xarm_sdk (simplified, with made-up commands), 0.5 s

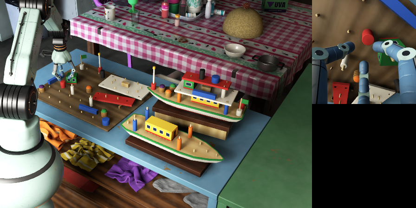R 484 281 77, 0 0 -100, 100 -2 0, 36, tips 0 -26 146, 23 13 147, -23 13 146. Base. Camera -726 -1010 1124, 70 43 -57, 54 -84 3
arm.set_servo_cartesian([483.8, 280.9, 77.3, -179.9, 0.1, 89.1])
arm.set_gripper_position(218)
arm.move_thumb(0.0, -26.3, 146.4)
arm.move_index(22.6, 12.7, 146.7)
arm.move_middle(-22.9, 13.3, 146.4)
base.move(0.0, 0.0, 0.0)

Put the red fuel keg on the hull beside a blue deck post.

arm.set_servo_cartesian([485.6, 296.2, 69.0, -180.1, -0.3, 89.1])
arm.set_gripper_position(220)
arm.move_thumb(0.0, -26.6, 146.5)
arm.move_index(22.9, 12.8, 146.8)
arm.move_middle(-23.1, 12.8, 146.7)
base.move(-0.1, 0.0, 0.0)
